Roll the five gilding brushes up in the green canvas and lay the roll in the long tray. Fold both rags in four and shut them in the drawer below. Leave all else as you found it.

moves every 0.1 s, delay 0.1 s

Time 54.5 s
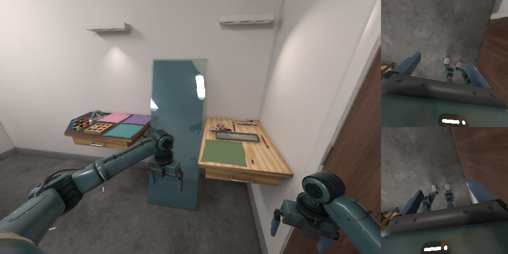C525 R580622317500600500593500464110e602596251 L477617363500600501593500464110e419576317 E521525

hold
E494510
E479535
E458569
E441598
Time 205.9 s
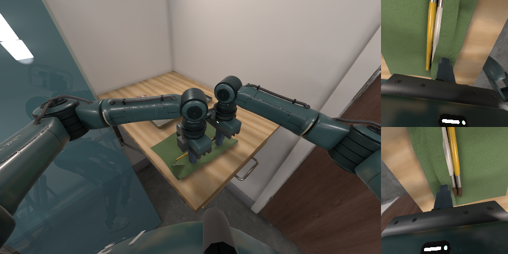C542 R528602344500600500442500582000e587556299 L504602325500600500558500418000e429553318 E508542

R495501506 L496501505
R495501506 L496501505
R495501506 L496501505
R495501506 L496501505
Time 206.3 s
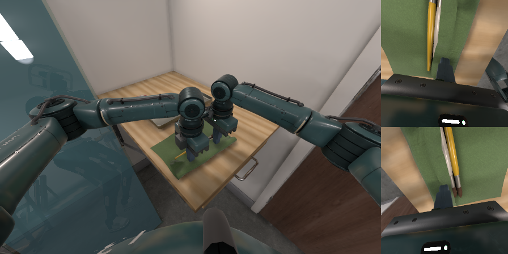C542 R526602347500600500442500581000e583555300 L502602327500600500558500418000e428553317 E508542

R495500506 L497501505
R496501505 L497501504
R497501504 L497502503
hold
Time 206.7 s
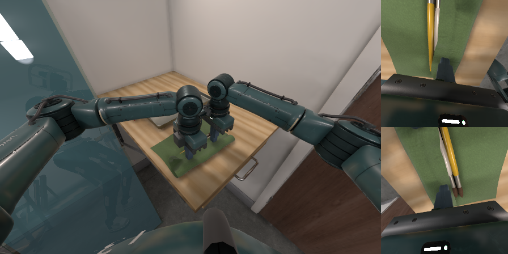C542 R524603349500600500442500581000e580555301 L501602329500600500558500418000e427553317 E508542

hold
L500501500
hold
hold
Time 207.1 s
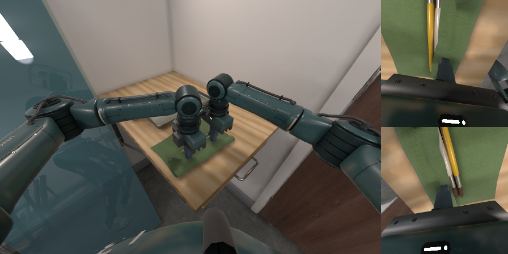C542 R524603350500600500442500582000e580555301 L500602330500600500558500418000e427553317 E508542

hold
R500495501 L501497499
R500490501 L500492499
R503484502500499500500 L498487497501499499500
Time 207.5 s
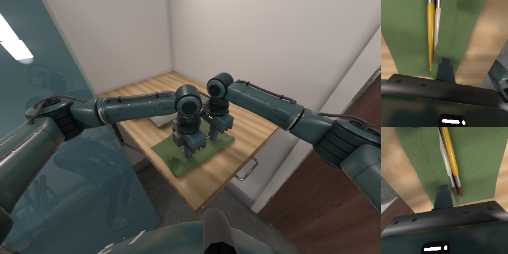C542 R524601350500600500442500582000e580554301 L500601329500600500558500418000e427552317 E508542

R507481503500498500500 L495485495501497499500
R510480505499496500500 L493485492500496500500
R512480507499496500500 L492486491499496500500
R511484506500496500500 L492489492500497500500
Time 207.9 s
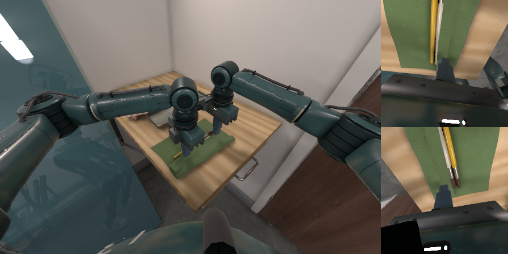C542 R527593352500600500438500579000e581550302 L498594326501600500562500421000e424550317 E508542

R508489504 L494492494500498500500
R503495502 L497496497
hold
R500500500
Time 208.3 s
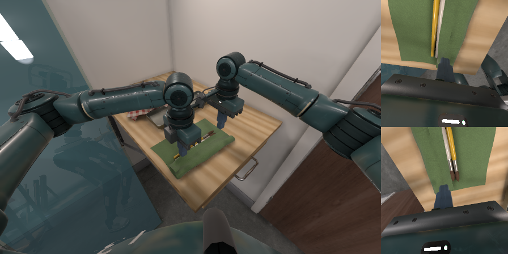C542 R530590353500600500437500578000e582548302 L496592325501600500563500422000e422549316 E508542

hold
R500500500500499501510 L500500499500499501510
R502500500503499503506 L500499497503499503506
R504500501506499505509 L500498495506499505507
R507500501509499508500 L500497492510499508500e511485505
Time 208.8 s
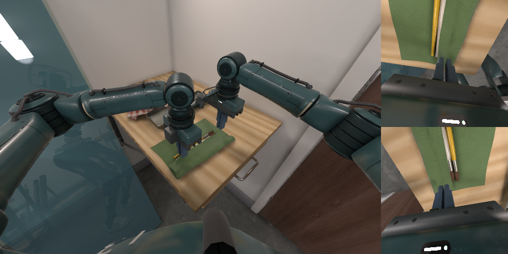C542 R530590353497600503436496577002e586549300 L496592324498600503564504423002e424548317 E508542

R508499501512498510512 L500497489512498510509e517474507
R510498501513498511500 L500496488513498512500e523470508
R510498501513498512506 L499496487513497512505e527470506
R509498501514498512500 L499496488514497512500e531471504
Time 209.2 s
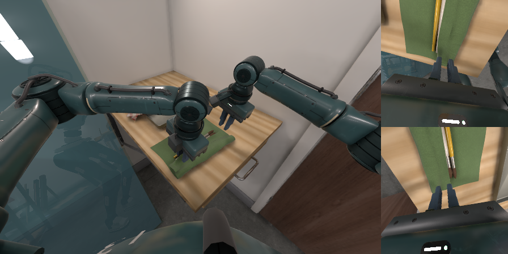C542 R534589354483597519436474573019e599554293 L496590319483597520563526427019e433536320 E508542

R509501501514498512500 L499498489514498512500e535472502
R507504501513499512500 L499502492513499512500e536477500
R505508502513499512504 L499506494513500512505e538478498
R503512502513500512500 L499510495513500512500e541482496
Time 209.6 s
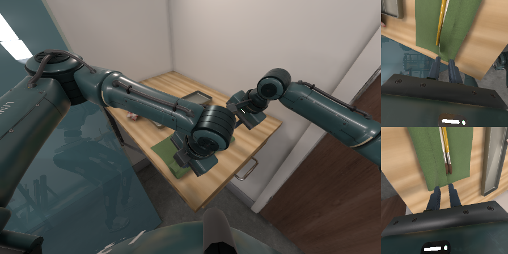C542 R537590354466587537442450564024e610561283 L496591315466586538559551437024e448526320 E508542

R504510502513500512500 L499508497512500512500e540485494
R503508501511500510500 L499507497510500509500e534490493
R502506501508500507500 L499505497508500507500e526493494
R501502501504500504500 Le514496496
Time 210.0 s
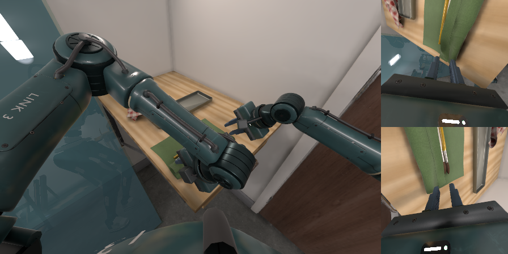C542 R538594355454573550451432554025e615567274 L495594314454573551549569447025e462521317 E508542

L500501500501500501500
hold
hold
hold
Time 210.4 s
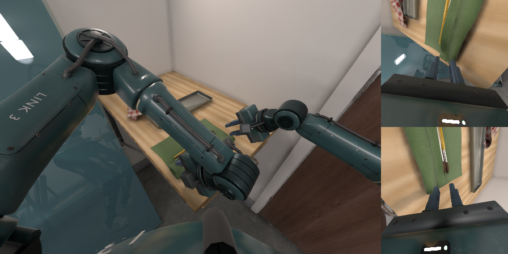C542 R539594355452571552452429552025e616568273 L495595314452570553548571448025e463521317 E508542

L500502500
L499504500e503495498
L498505501e504493497
L498505501499500501500e503495498
L498505501e502498499
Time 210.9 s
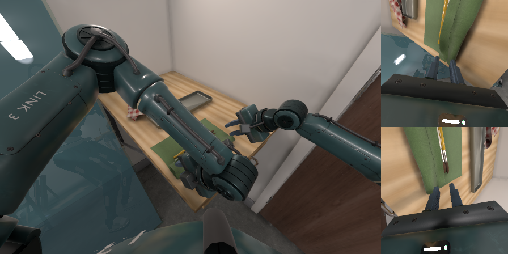C542 R539594355452571552452429552025e616568273 L495596314452571552548571448025e464519316 E508542

L498505501e501500500
L498505501e499501501
L497506501
L498505502
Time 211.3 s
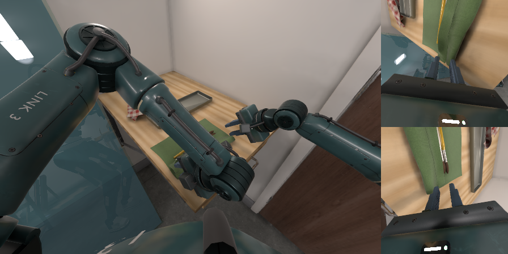C542 R539594355452571552452429552025e616568273 L494598314452571552547571448025e465520316 E508542

L498505503
L497504503
L496504503
L496503504
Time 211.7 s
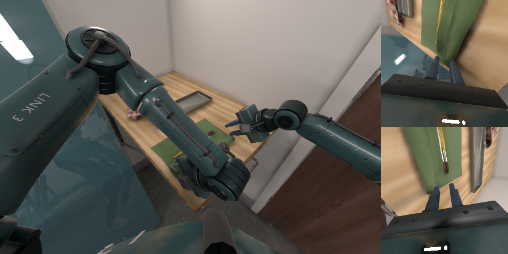C542 R539594355452571552452429552025e616568273 L493600316452571552547571448025e464521317 E508542

L497502504
L497501504
L496500504
L496500505
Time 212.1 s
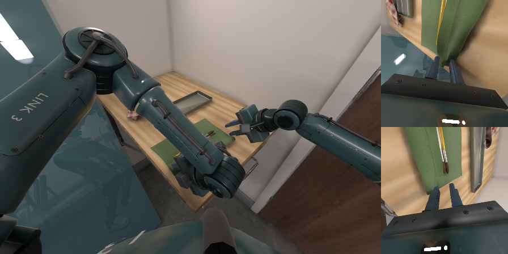C542 R539594355452571552452429552025e616568273 L491601317452571552548571448025e462521317 E508542

L496500504
L496500504
L497500503
hold
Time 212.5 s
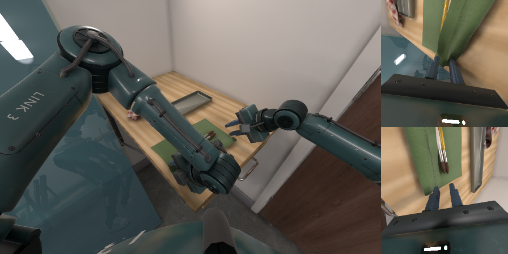C542 R539594355452571552452429552025e616568273 L489601319452571552547571448025e460520318 E508542

hold
hold
L499499501
L498499501500501499500
L497498501
